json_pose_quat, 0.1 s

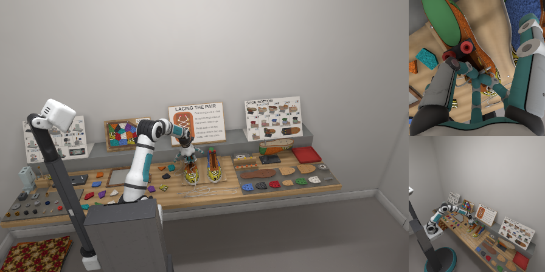R 622 -279 114, 17 -12 -98, -98 -16 -15, 1, tips 0 -9 133, 101 -33 138, 7 9 133, -4 3 134, -101 -33 138. Base. Camera -833 -279 1203, 85 -6 -53, -10 -99 -5
{"arm": {"position": [0.622, -0.279, 0.114], "rotation": [0.011, -0.755, 0.648, -0.102], "gripper": 0.001, "thumb": [0.000, -0.009, 0.133], "index": [0.101, -0.033, 0.138], "middle": [0.007, 0.009, 0.133], "ring": [-0.004, 0.003, 0.134], "little": [-0.101, -0.033, 0.138]}, "base": [0.000, 0.000, 0.000]}

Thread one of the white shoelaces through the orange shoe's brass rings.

{"arm": {"position": [0.623, -0.281, 0.113], "rotation": [-0.010, -0.744, 0.658, -0.113], "gripper": 0.000, "thumb": [0.000, -0.007, 0.131], "middle": [0.005, 0.008, 0.132], "ring": [-0.001, 0.002, 0.133], "little": [-0.101, -0.032, 0.139]}}
